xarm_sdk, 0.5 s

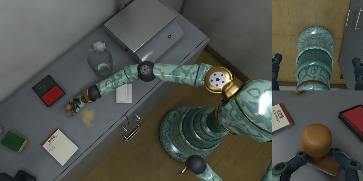R 521 -560 54, 75 -33 -57, -41 -91 0, 10, tips 0 -10 96, 0 11 96. L 303 -5 26, 0 0 -100, 0 -100 0, 83, tips 0 50 96, 0 -49 97. Camera 447 -188 1015, -21 -22 -95, -72 69 0
right.set_servo_cartesian([521.3, -560.1, 53.9, 179.9, -55.3, -23.8])
right.set_gripper_position(100)
right.move_thumb(0.0, -10.0, 95.8)
right.move_index(0.0, 10.7, 96.5)
left.set_servo_cartesian([303.0, -5.1, 26.2, -179.9, 0.1, 0.0])
left.set_gripper_position(850)
left.move_thumb(0.0, 49.7, 96.4)
left.move_index(0.0, -49.4, 96.7)

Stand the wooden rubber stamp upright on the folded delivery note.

right.set_servo_cartesian([451.8, -533.0, 103.1, 179.8, -55.2, -20.7])
right.set_gripper_position(0)
right.move_thumb(0.0, 2.0, 89.6)
right.move_index(0.0, -9.1, 86.2)
left.set_servo_cartesian([302.8, -4.9, 26.3, -179.9, 0.1, 0.0])
